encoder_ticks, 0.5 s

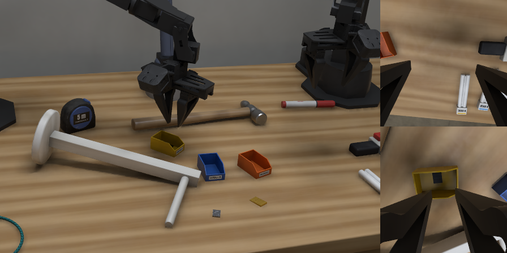R joints 62 26 83 0 73 111, 281 -63 72, -1 -3 -100, 76 65 -3, 24. L joints 37 6 91 2 84 39, 365 233 176, -4 -2 -100, -4 100 -2, 66. Camera 1384 -416 666, -84 30 -46, 30 95 7
2749,2342,2990,2045,2879,3308,24,2465,2121,3085,2073,2998,2490,66

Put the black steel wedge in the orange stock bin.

2754,2332,3051,2045,2817,3309,24,2465,2121,3085,2073,2998,2490,66
